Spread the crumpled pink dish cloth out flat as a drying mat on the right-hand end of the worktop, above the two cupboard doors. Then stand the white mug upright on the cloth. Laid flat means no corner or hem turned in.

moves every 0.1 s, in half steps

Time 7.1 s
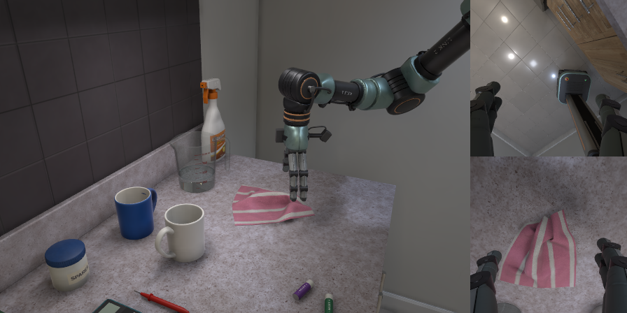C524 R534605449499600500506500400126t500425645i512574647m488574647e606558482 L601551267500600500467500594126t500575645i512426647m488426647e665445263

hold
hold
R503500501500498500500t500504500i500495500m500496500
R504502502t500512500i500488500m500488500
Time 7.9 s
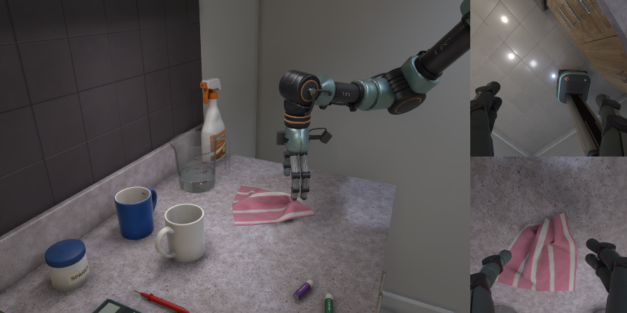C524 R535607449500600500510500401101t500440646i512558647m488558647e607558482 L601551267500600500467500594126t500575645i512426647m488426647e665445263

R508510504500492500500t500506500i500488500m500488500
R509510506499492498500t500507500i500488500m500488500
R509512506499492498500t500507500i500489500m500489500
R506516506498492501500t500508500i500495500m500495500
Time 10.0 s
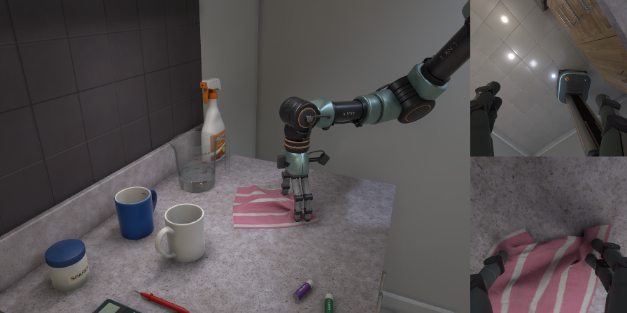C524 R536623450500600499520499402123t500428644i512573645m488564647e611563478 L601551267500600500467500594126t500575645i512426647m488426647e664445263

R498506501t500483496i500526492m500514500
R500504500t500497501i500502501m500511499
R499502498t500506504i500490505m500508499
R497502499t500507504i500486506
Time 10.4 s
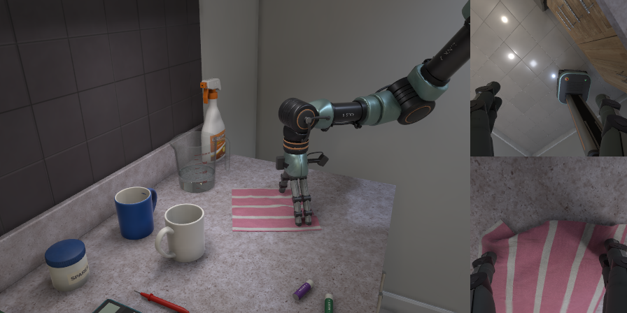C524 R535623450500600499520499402126t500420643i512580645m488580645e611563477 L601551267500600500467500594126t500575645i512426647m488426647e664445263

Rt500507503m500499500
Rt500506503i500495502m500497501
Rt500506502m500496501
Rt500506502i500495502m500496501
Rm500496501
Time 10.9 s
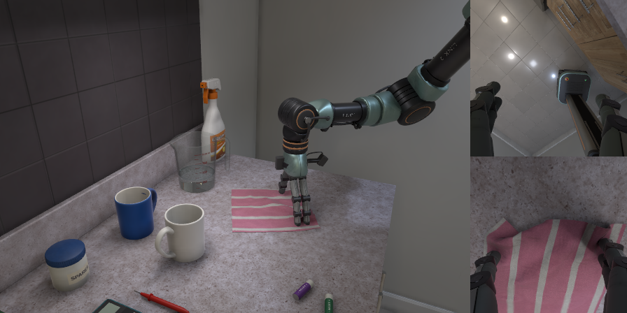C524 R535623450500600500520500402126t500424645i512576646m488577646e610564476 L601551267500600500467500594126t500575645i512426647m488426647e664445263

Ri500495502m500496501
Rt500504502i500495502
hold
Rm500498502
Ri500495502
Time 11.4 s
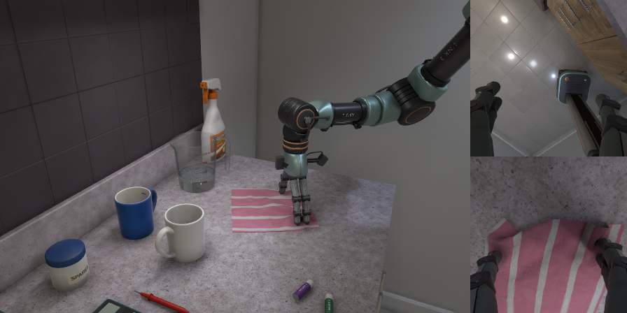C524 R535623450500600500520500402126t500425646i512575646m488575646e610564476 L601551266500600500467500594126t500575645i512426647m488426647e664445263

R504500502m500498501
R504492502t500503501m500497501
R504478502500502500500t500502501
R505464504500506500500t500499500i500501500m500500499
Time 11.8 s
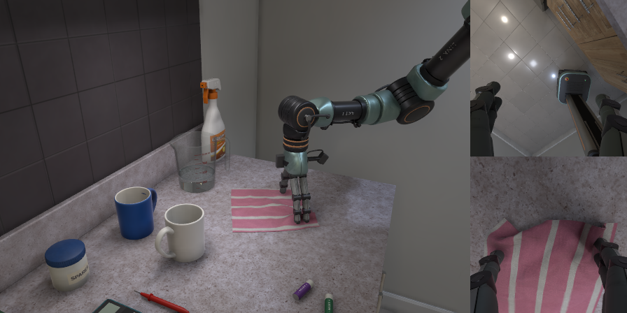C524 R535621450500600500519500402126t500428647i512571648m488572648e610563478 L601551267500600500467500594126t500575645i512426647m488426647e664445263

R508462509500514500500t500498499i500503499m500501499
R511466512500520500500t500497499m500502499
R512472514500524500500t500498499i500502499
R512476514500524500500
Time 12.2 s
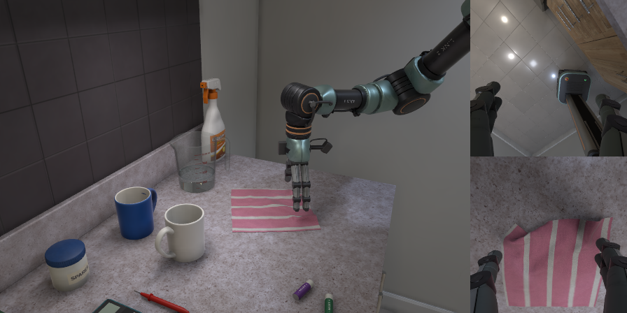C524 R537614452500600500506500400126t500425646i512573647m488574647e610558484 L601551267500600500467500594126t500575645i512426647m488426647e665445263

R509480511500520500500
R507486507500512500500
R505492504500506500500
hold
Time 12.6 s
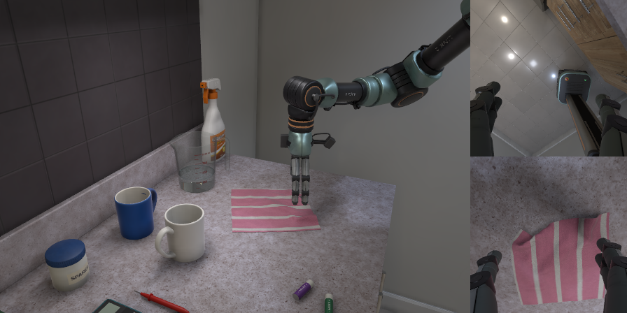C524 R538611454500600500495500400126t500425646i512574647m488574647e610555488 L601551267500600500467500594126t500575645i512426647m488426647e665445263

hold
R503502501500502500500t500502500i500498500m500497500
R504504499500504500500t500511500i500489500m500489500
R506508498500506500500t500512500i500489500m500488500
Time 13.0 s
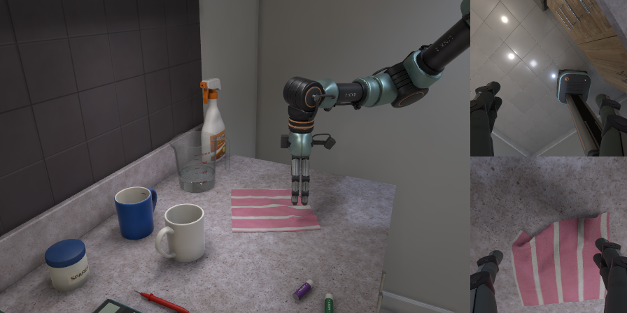C524 R538612454500600500494500400123t500429646i512570647m488569647e611555487 L601551267500600500467500594126t500575645i512426647m488426647e665445263

R508512497498508501500t500510499i500490499m500489499
R509520496498510501500t500507499i500491499m500496499
R509526496500510500500t500506500i500496500m500495500
R507530496500506500500t500501500i500499500m500498500
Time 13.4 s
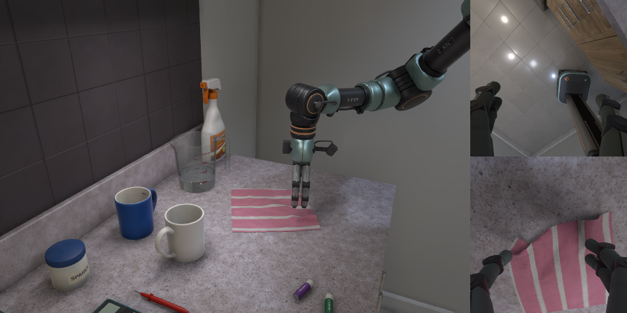C524 R540616453500600500487500401100t500441645i512557646m488559646e613557486 L601551267500600500467500594126t500575645i512426647m488426647e665445263

R505532497500504500500t500503502i500494501m500491501
R504528499t500499500i500498500m500498500
R503522501t500503500i500497500m500496500
R501512502t500513500i500490500m500490500
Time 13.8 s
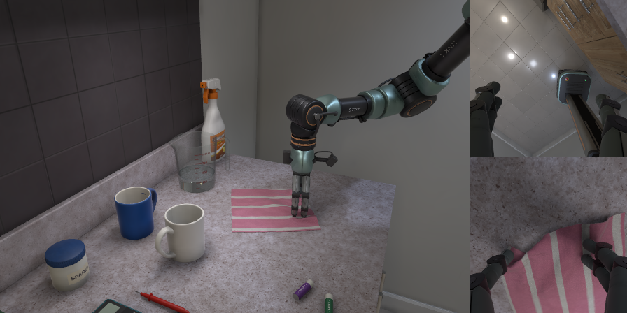C524 R540622453500600500485500401095t500442646i512555647m488553647e614561482 L601551267500600500467500594126t500575645i512426647m488426647e665445263

R501506502498502501500t500501500i500501500m500502500
Rt500499499m500505500
Rt500496499i500506500m500508500
Rt500497499i500504499m500504499
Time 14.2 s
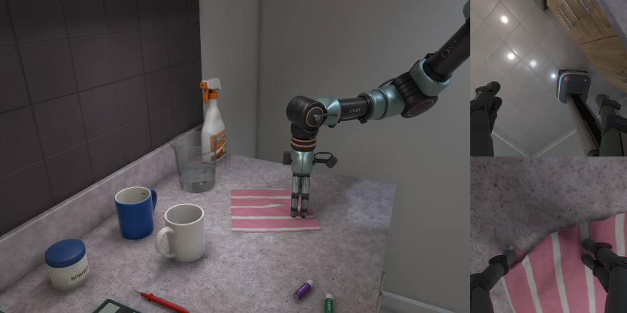C524 R540623453500600499484499401093t500444645i512554647m488555647e614561482 L601551266500600500467500594126t500575645i512426647m488426647e664445263

Rt500497500i500503500m500502500
Ri500502500
hold
Rm500499500
Rt500499500i500501500m500501500
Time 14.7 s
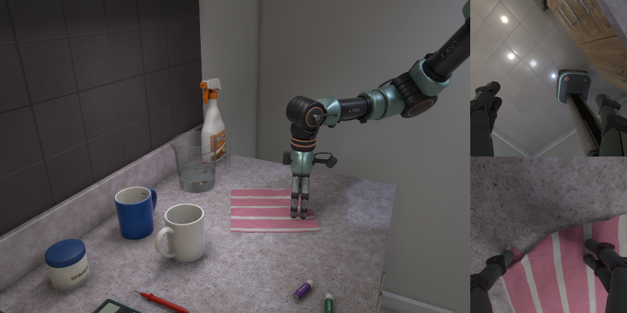C524 R540623453500600499484499401098t500442645i512557647m488557647e614561482 L601551267500600500467500594126t500575645i512426647m488426647e664445263

R506504508t500489500i500511500m500510500
R508504519t500479498i500521498m500521499
R509506528t500480498i500521498m500521498
R508506531t500491499i500512498m500514497
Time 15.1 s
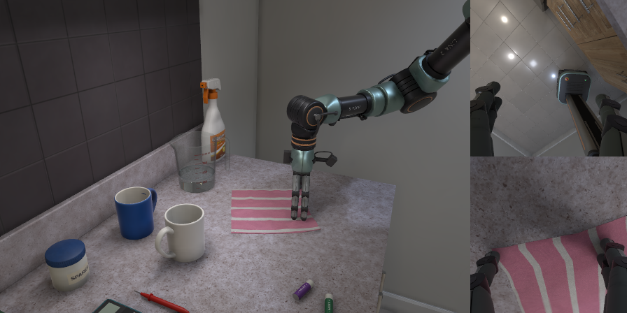C524 R541623456500600500484500401126t500421644i512580645m488578645e615559485 L601551266500600500467500594126t500575645i512426647m488426647e664445263

R508504523t500502501i500498501m500506498
Rt500506502i500493502
Rt500506503i500494502m500496502
Rt500506503i500495501m500493502
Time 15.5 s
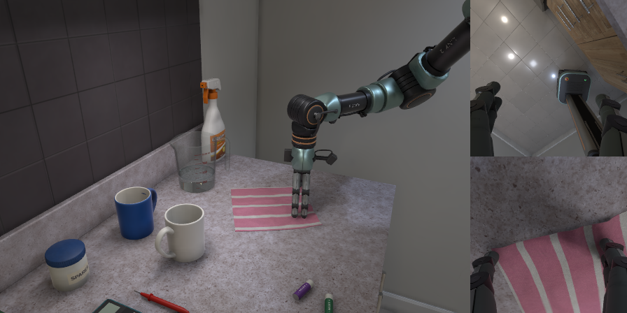C524 R541623458500600500484500401126t500422644i512577646m488580645e615557488 L601551267500600500467500594126t500575645i512426647m488426647e664445263

Ri500495501m500493502
Rt500507503i500495501
Rt500507503m500497501
Rt500507503i500497501
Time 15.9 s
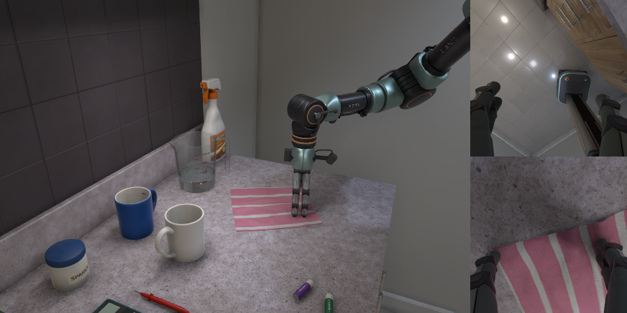C524 R542623459500600500484500401126t500424645i512573646m488575646e615556488 L601551267500600500467500594126t500575645i512426647m488426647e664445263

Rt500507503
R503504501i500498501m500498501
R503494501t500507503
R500482500498498501500m500498501
R494466494498496501500i500501500m500499500
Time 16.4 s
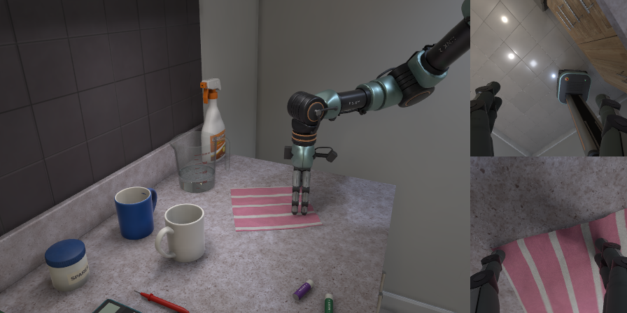C524 R541621458499600500485500401125t500430648i512571647m488573647e615555489 L601551267500600500467500594126t500575645i512426647m488426647e664445263

R487452487499492503500t500498499i500502500m500501500
R470440477499484506500t500495498i500502500
R457440464498478508500i500501500
R443444454498472511500
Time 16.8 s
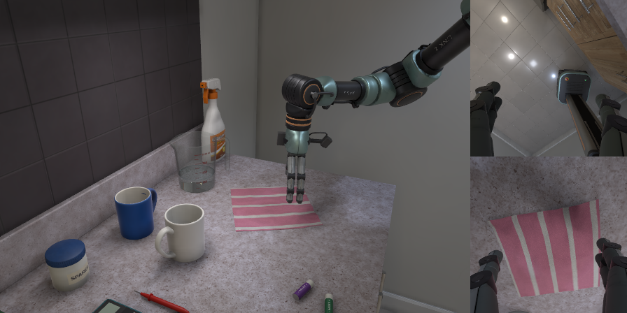C524 R533608452495600499499498400126t500426646i512574647m488574647e610555488 L601551267500600500467500594126t500575645i512426647m488426647e665445263

R435452449497468514500
R433454446498468516500
R433452446500466514500
R434454448500466514500
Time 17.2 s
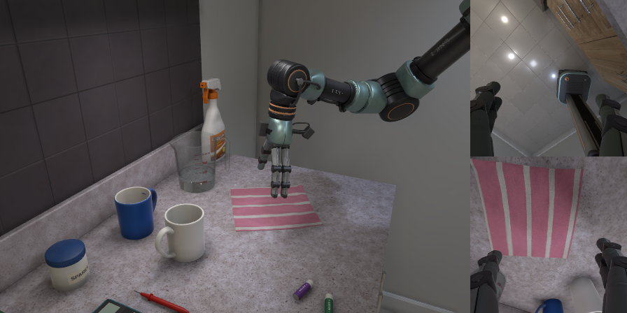C524 R518598440485599495524498403126t500425646i512574647m488574647e600560474 L601551267500600500467500594126t500575645i512426647m488426647e665445263

R430458446497466514500
R428466442496468512500
R424472440498466511500
R420482438497466509500
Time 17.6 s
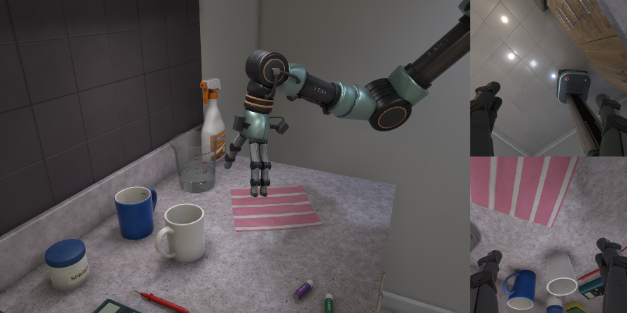C524 R501592428480597488547499412126t500425646i512574647m488574647e588561458 L601551267500600500467500594126t500575645i512426647m488426647e665445263

R417490437496466508500
R414494435494466509500
R419496439496468508500
R429496447496472508500
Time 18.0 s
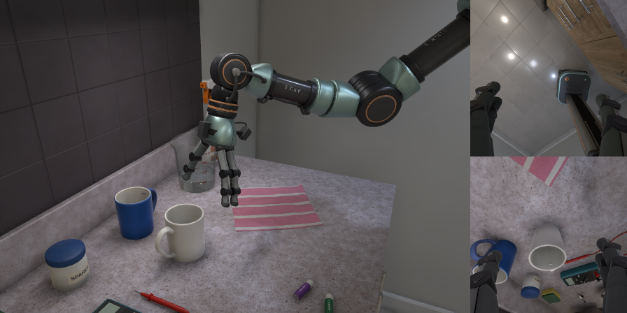C524 R483591413479596479568499426126t500425646i512574647m488574647e574552442 L601551267500600500467500594126t500575645i512426647m488426647e665445263

R440494453496476508500
R461496471499484506500
R476496482499490503500
R491498494
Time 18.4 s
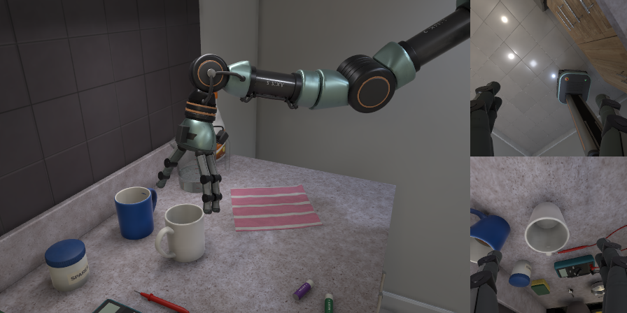C524 R475591407479595476575500434126t500425646i512574647m488574647e566543434 L601551267500600500467500594126t500575645i512426647m488426647e665445263

hold
hold
hold
R501498502
Rt500501500i500499500m500499500
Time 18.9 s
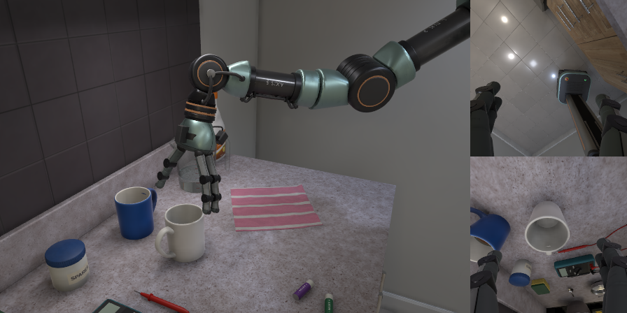C524 R474591407479595476576500434126t500425646i512574647m488574647e565542434 L601551267500600500467500594126t500575645i512426647m488426647e665445263

R503502501t500509500i500491500m500491500
R503510501t500512500i500488500m500488500
R504522499t500510499i500489499m500490499
R504534499t500501500i500499500m500500501
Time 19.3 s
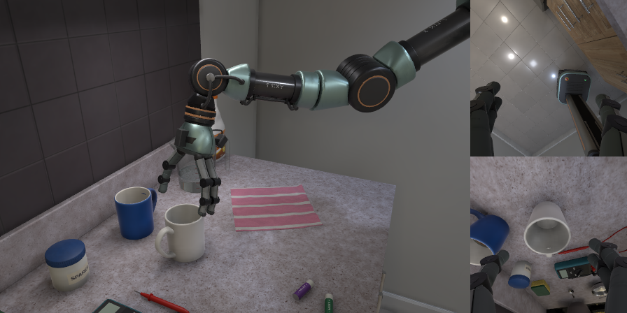C524 R474593407479595476575500434108t500437646i512562647m488562647e565542434 L601551267500600500467500594126t500575645i512426647m488426647e665445263

R504546499t500511502i500492502m500492502
R504554499t500500499i500499500m500497500
R504554502t500500498m500499498
R504546502t500497499m500504499
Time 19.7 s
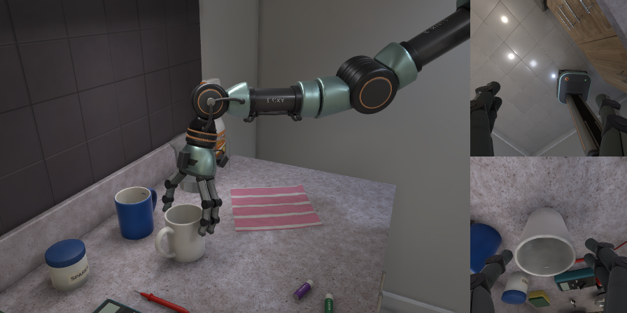C524 R475605406479595476575500434103t500439646i512559647m488559648e566543432 L601551267500600500467500594126t500575645i512426647m488426647e665445263

R503532501t500511502i500492501m500494501
R503522501t500501501i500500499m500499500
R504510502t500498499i500502499m500500499
hold
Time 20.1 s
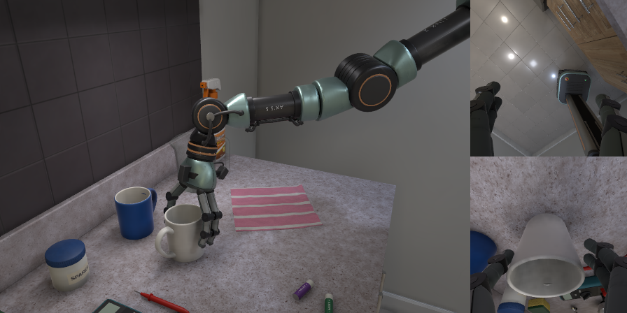C524 R474611406479595476575500434100t500441647i512558647m488558647e565541432 L601551267500600500467500594126t500575645i512426647m488426647e665445263

R504498502i500502500
hold
Rt500501500i500499500m500499500
Rt500510500i500490500m500491500
Rt500513500i500488500m500488500
